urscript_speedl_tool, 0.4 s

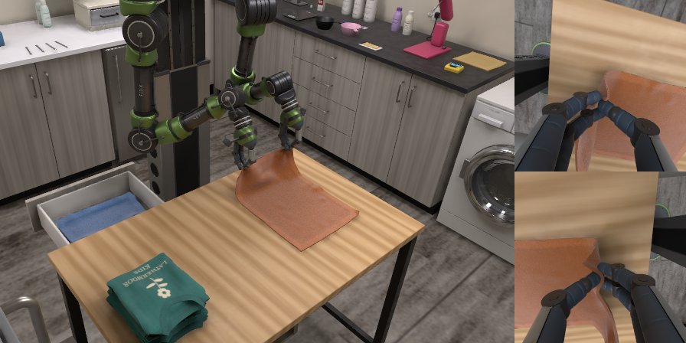R 0 904 1385, -1 100 0, -67 -1 74, 0, tips 0 -5 145, 12 5 147, -12 5 147. L 162 904 1527, -1 100 0, 76 1 -65, 0, tips 0 5 145, 12 -7 147, -12 2 146. Base. Camera 1851, 3 56 83, 100 -5 0

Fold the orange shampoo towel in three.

speedl(in_tool([0.000, 0.002, -0.001, 0.01, -0.01, -0.01]), a=5) # right
rq_move(255) # right
set_thumb([0.000, 0.000, 0.000]) # right
set_index([0.000, 0.000, 0.000]) # right
set_middle([0.000, 0.000, 0.000]) # right
speedl(in_tool([0.001, 0.000, 0.001, -0.02, 0.01, 0.00]), a=5) # left
rq_move(255) # left
set_thumb([0.000, 0.000, 0.000]) # left
set_index([0.000, 0.000, 0.000]) # left
set_middle([0.000, 0.000, 0.000]) # left
set_base([0.000, 0.000, 0.000])
